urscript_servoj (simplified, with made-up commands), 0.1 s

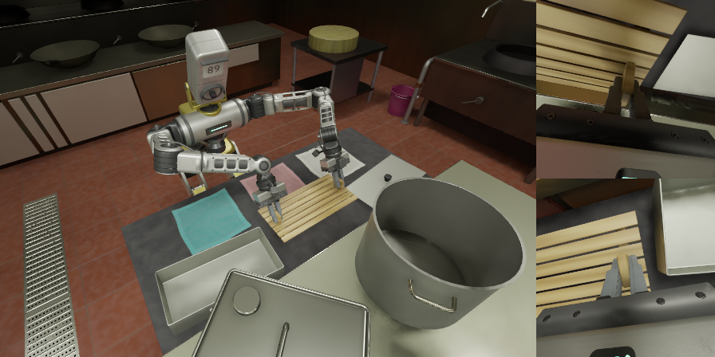R joints 111 11 -111 89 -97 67 -100, 538 -4 119, 48 0 -88, 0 -100 0, 12. L joints 103 61 -101 102 -103 68 -136, 540 303 119, 48 0 -88, 0 100 0, 12. Torso joints 226. Base. Camera 1029 -365 892, -61 40 -69, 56 83 -1
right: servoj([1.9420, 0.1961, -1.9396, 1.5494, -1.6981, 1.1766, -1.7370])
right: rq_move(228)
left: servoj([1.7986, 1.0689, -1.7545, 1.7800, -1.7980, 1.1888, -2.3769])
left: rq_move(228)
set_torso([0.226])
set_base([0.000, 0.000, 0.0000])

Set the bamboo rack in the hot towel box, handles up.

right: servoj([1.9847, 0.3054, -1.9300, 1.6181, -1.6781, 1.1943, -1.7840])
right: rq_move(254)
left: servoj([1.8235, 0.9859, -1.7248, 1.7793, -1.7831, 1.2465, -2.3139])
left: rq_move(255)
set_base([0.000, 0.000, -0.0001])
